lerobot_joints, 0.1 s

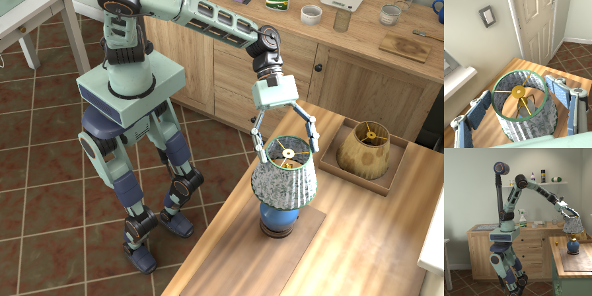R joints 39 34 71 116 -100 69 -64, 618 -1 329, 69 -46 -56, -56 -83 -1, 116. Torso joints 407. Base. Camera 957 -636 1174, -43 49 -76, 75 66 0
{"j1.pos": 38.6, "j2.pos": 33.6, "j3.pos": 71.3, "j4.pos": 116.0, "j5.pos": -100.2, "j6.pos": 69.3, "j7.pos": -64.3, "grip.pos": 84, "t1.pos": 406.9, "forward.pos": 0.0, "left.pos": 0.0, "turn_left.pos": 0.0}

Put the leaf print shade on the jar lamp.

{"j1.pos": 36.8, "j2.pos": 35.3, "j3.pos": 68.8, "j4.pos": 117.2, "j5.pos": -102.8, "j6.pos": 69.5, "j7.pos": -61.3, "grip.pos": 82, "t1.pos": 406.9, "forward.pos": 0.1, "left.pos": 0.1, "turn_left.pos": 0.0}
